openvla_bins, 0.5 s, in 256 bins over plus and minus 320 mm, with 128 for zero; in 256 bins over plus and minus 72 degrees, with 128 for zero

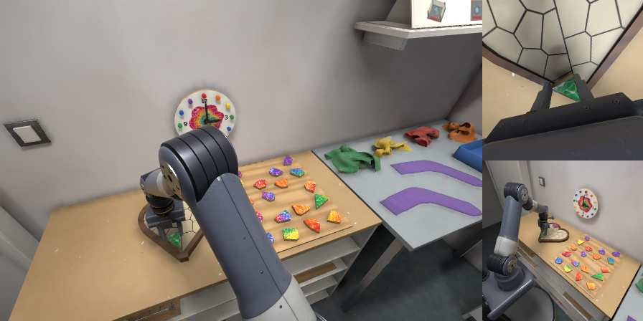R -233 248 736, 3 83 56, 96 -17 21, 45. Base. Camera 709, 0 -78 -63

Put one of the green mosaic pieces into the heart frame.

128 132 131 128 128 128 82 128 128 128
